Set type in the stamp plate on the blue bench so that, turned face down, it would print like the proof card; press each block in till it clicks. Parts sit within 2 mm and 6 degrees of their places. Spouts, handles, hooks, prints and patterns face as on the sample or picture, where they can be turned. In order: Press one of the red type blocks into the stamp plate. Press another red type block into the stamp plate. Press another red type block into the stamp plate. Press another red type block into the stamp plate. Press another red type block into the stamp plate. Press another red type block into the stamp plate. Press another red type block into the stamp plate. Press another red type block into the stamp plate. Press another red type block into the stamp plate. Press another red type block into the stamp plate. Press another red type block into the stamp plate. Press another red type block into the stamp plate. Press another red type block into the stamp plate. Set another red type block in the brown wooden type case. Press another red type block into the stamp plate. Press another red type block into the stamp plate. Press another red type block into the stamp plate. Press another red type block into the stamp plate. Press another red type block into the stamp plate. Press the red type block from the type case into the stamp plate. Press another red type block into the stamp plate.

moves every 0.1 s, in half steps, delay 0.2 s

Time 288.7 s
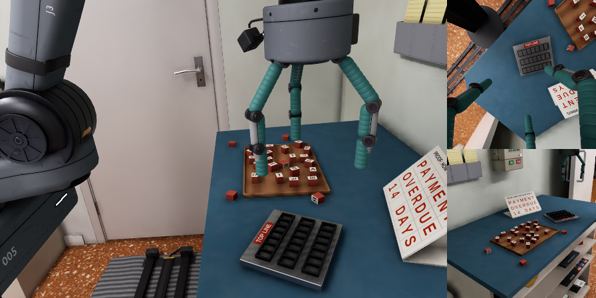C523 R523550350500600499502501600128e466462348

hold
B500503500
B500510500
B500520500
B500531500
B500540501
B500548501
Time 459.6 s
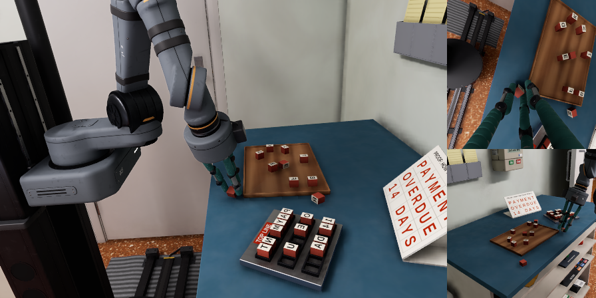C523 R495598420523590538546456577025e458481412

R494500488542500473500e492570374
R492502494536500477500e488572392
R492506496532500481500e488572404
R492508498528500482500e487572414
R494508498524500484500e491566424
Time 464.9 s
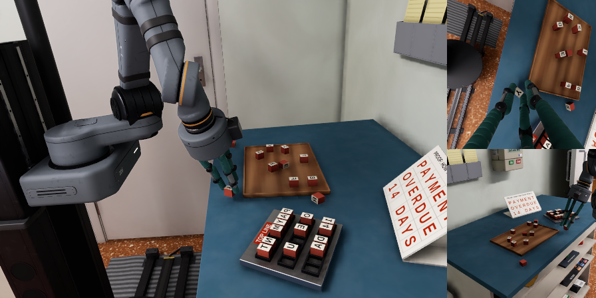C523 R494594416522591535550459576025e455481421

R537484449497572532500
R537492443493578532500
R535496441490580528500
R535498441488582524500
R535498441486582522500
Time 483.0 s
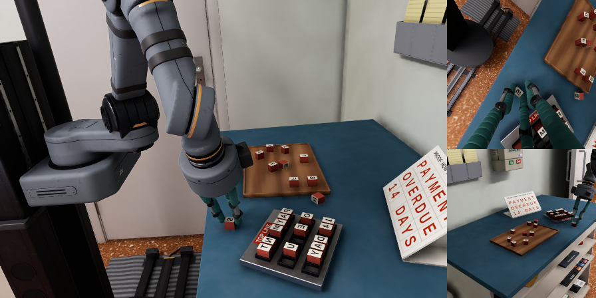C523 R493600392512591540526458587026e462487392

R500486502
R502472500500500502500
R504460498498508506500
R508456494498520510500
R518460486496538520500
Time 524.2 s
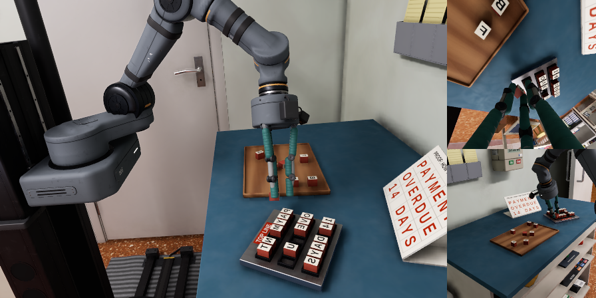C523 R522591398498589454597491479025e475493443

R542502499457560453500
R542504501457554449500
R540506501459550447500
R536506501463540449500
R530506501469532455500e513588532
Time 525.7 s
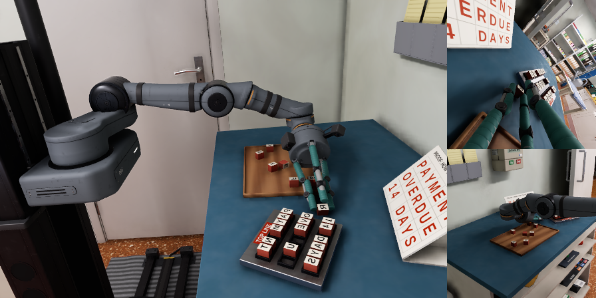C523 R543600398498537407499407463025e489556466

R502508500502500500512
hold
hold
hold
hold
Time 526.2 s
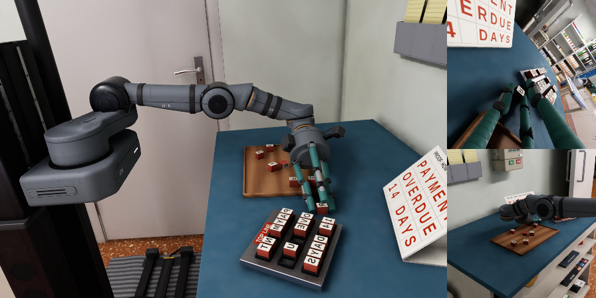C523 R544601398498537407499407463035e489557466

R500500498506500500500
R502500498514500500500e490502492
R500500498526500500500
R498498498540500501500
R500496498550500499500
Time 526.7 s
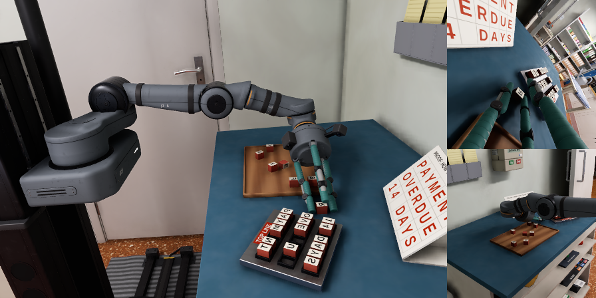C523 R544600398498544410499410456037e488557465

R502496498556500497500
R502496498558498497500
R500496496554498497500
R500496496542500497500
R502498498530500499500
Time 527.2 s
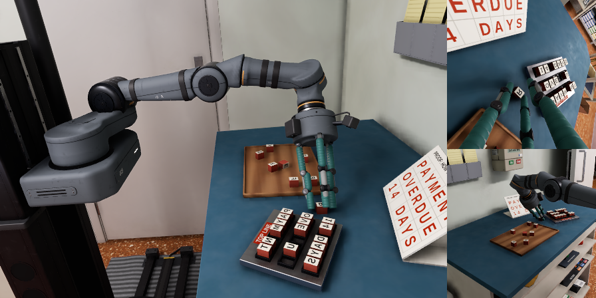C523 R544600397498581441498441419037e487541454

R502500502518500500500
hold
hold
hold
R500500498
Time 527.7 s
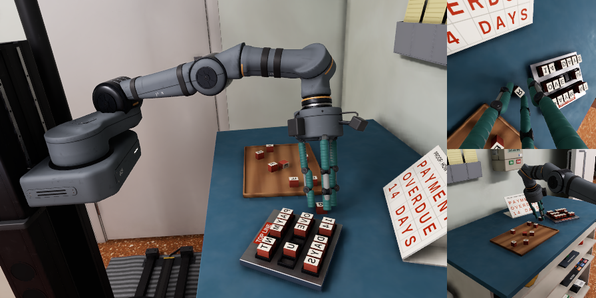C523 R544599397499591458498458409037e488535444

hold
R498500498
hold
hold
R500502500500500500462
hold
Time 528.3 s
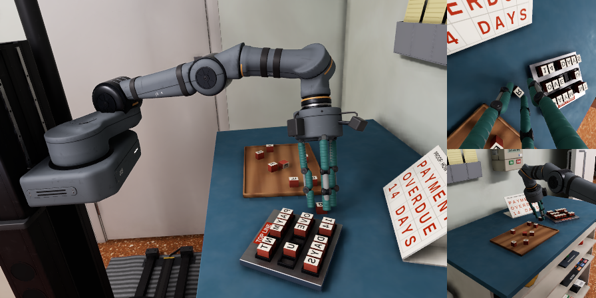C523 R544599397499591458498458409037e488535444

R500502498
hold
hold
hold
hold
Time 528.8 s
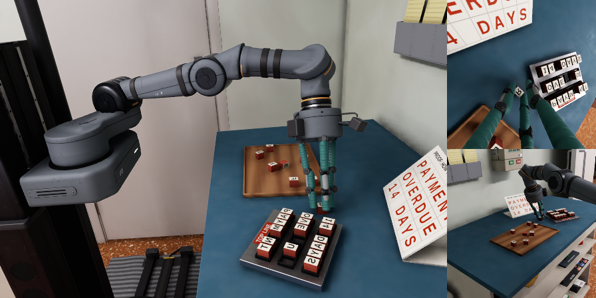C523 R544600396499591458498458409026e488535444

hold
hold
R500486500
R500468500
R494452492500506500500
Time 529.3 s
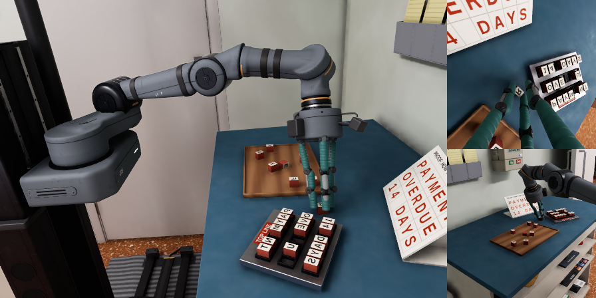C523 R544599396499591458498458409025e488535444

R486444480502514500500
R469448455502524500500
R451460431502534500500
R439472415500542500500e501486442
R435484411500542502500e501498438
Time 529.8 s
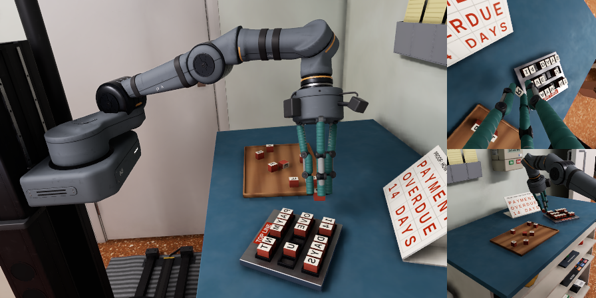C523 R539586390494591459485458410025e488527441

R445502425500536502500e503506444
R461518445498528502500
R479530470498516502500
R492528490498506500500
R496518496
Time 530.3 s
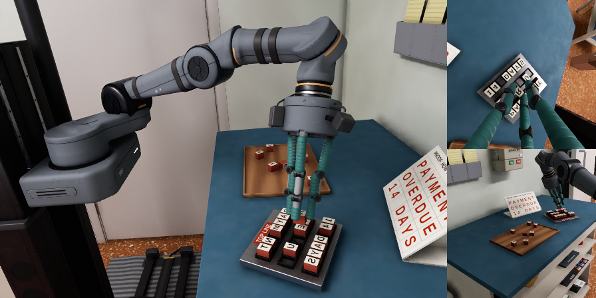C523 R525586370480591463457458420025e488527426

R500506500
hold
R500500500
hold
R500502500
R500510500500504500500
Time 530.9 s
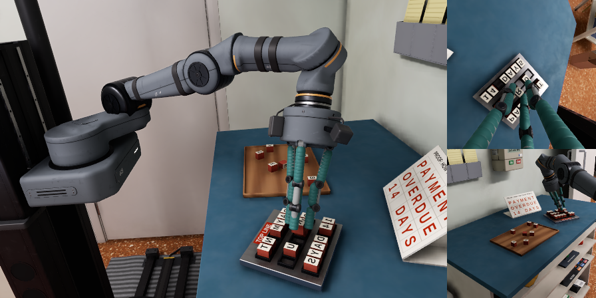C523 R524590369480591463456458421025e488530425

R500516500500506500500
R500520500
R500518502
R500516502
R500510500
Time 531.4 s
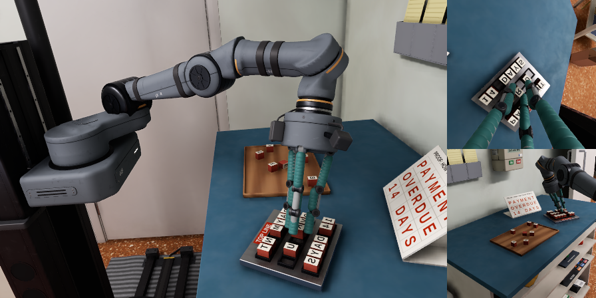C523 R524593369479591464454458422025e489531425

hold
R500502500
hold
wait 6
R500510500
R498518498
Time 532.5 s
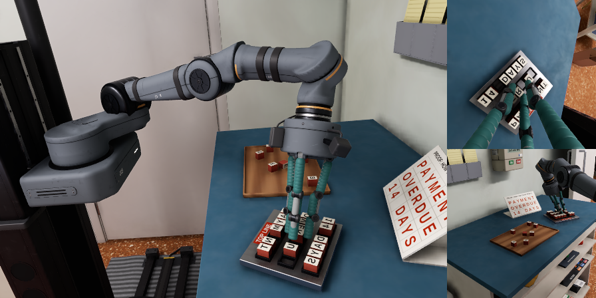C523 R524595370479591464454458422025e489533425

R498520498
R498522496
R498524496
hold
hold
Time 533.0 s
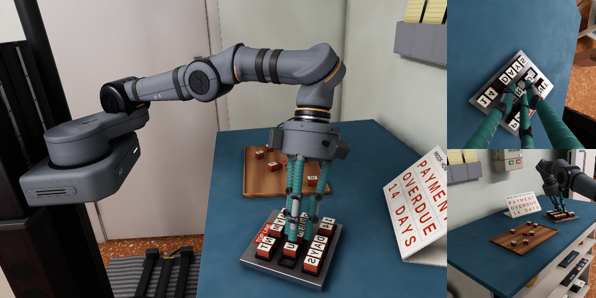C523 R524596370480591463454458422025e488534425

R500514498
R500506500
R500502500
R500496500
hold
hold
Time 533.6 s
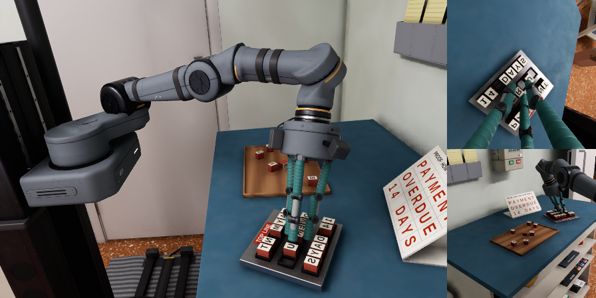C523 R524596370479591463454458422025e488534425

hold
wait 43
R502496502500500500510
R502496502500500500508
hold
R500502502
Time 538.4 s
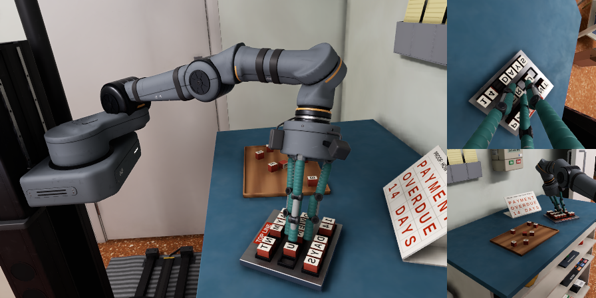C523 R524596370479591463454458422026e488534425

hold
R498490500
R498476502
R502464508504488504500
R502458514508472510500
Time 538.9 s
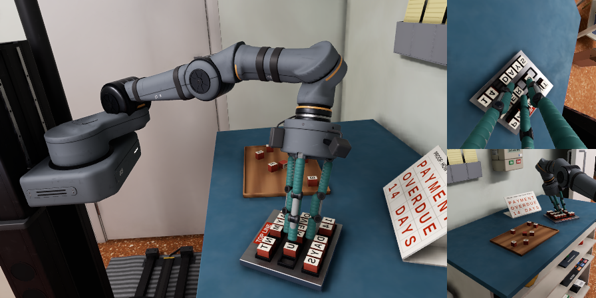C523 R524595370479591463454458422034e488533425

R504464524514452516500
R505478532520434522500
R507488538522424524500
R507494538522422524500
R507498540522420524500
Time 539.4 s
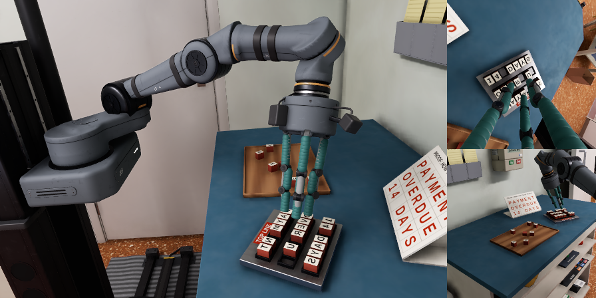C523 R525586375481592466489463408034e488523427

R505502540522418524500
R505502542522418522500
R505502544522418522500
R503502544520418520500
R503502544520418518500e488482520
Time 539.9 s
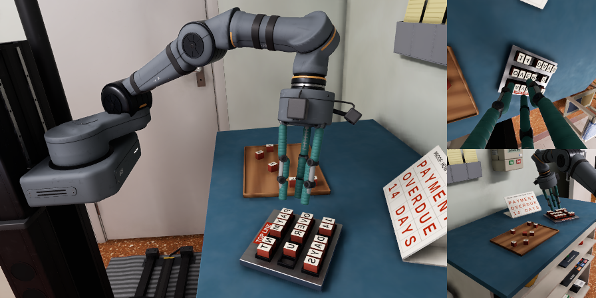C523 R527585386483594470564488424033e486515432

R501502546520418518500e488482520
R499502546520416518500e490482518
R499502546520416518500
R499500546518416516500
R497500546518416514500
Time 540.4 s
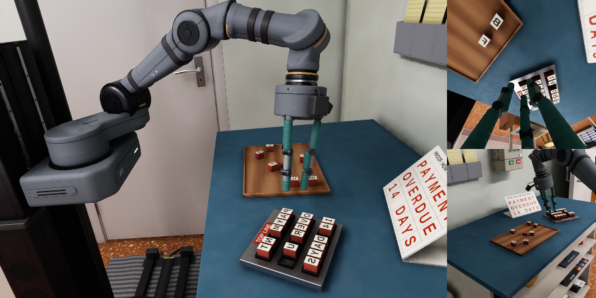C523 R527586398486596476599512492034e483509438

R495500546516416514500
R493500544516416514500
R493500544516416512500
R491498542516414512500
R491498542514414510500e484486518
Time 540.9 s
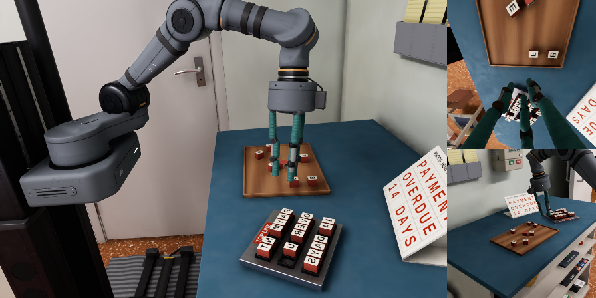C523 R526586411489598481571521568033e479503443

R491500540514414510500
R489498540514414510500
R491498538514414508500
R491500536512414506500
R491498536512414506500
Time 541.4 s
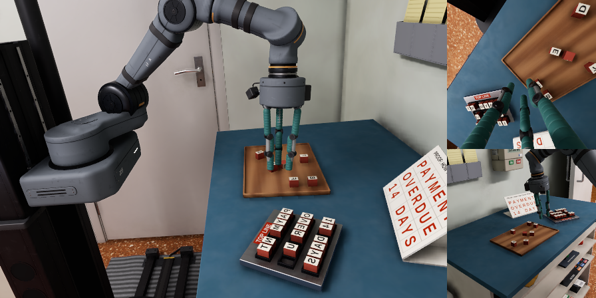C523 R524586422492599486496514599033e475498447

R491498534512414506500
R493500532510414504500
R493500532510412504500e488494512
R493498532510412502500
R495498530508414502500
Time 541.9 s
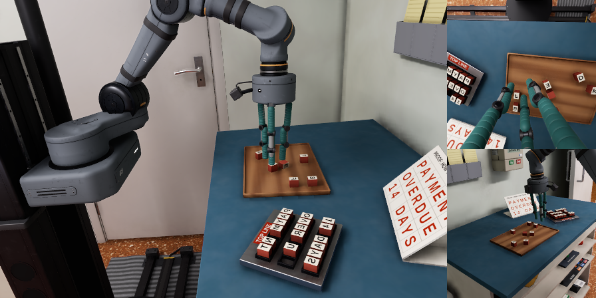C523 R522586432496600492424502565033e471493450

R499500530508414500500
R499502532508414500500
R499506532506420498500
R499512536506432498500
R501520530504454500500
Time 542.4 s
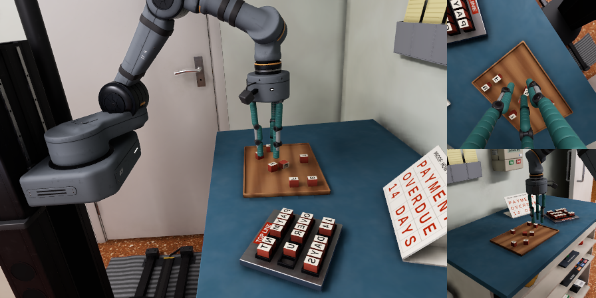C523 R521586440499600497401498488034e468490453

R502524518502476500500
R500520508
R498508502500498500500
hold
hold
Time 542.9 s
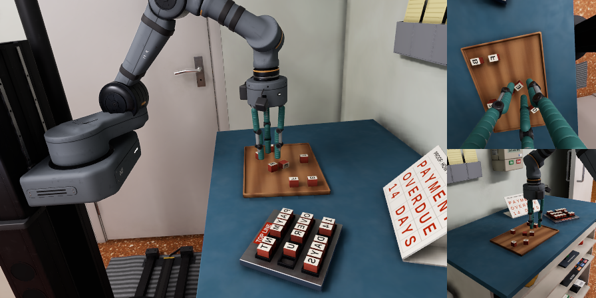C523 R521591447500600500412500453034e469491455

R502512502500500498493
R504524506
R502532504
R502532502
R500526500
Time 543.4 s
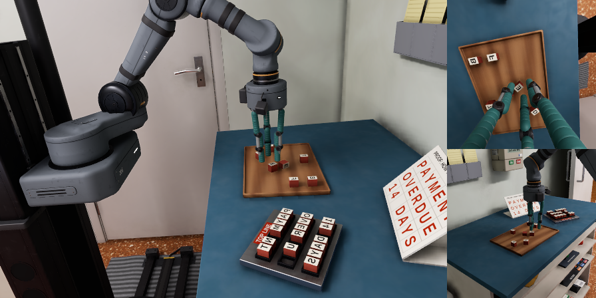C523 R521593447500600500412500452030e469492455

R500516500
R500508500
hold
hold
hold
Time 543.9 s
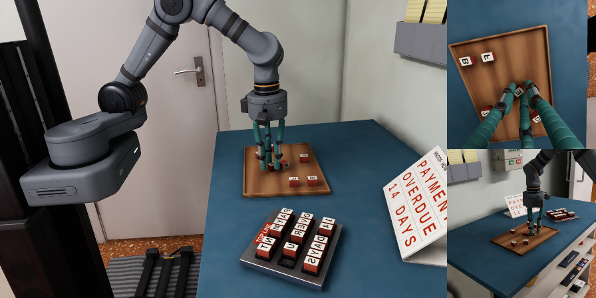C523 R521599448500600500412500452027e472494455

R500502500500500500473
hold
R500502500
hold
hold
hold
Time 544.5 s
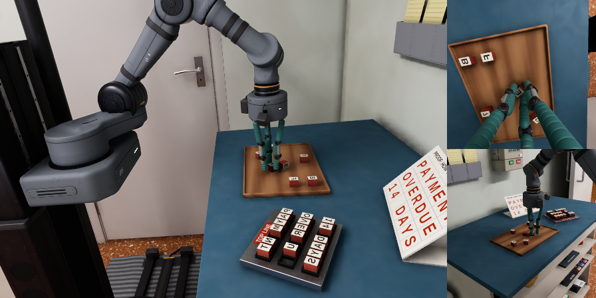C523 R521600448500600500412500452020e472494455

hold
hold
R500498500
R500488500
R500474500e490498504
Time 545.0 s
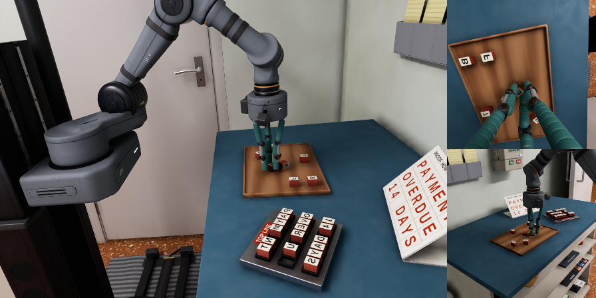C523 R521600448501600500412500452019e472494455

R498466496
R494466490
R492486480
R488512476
R492528482
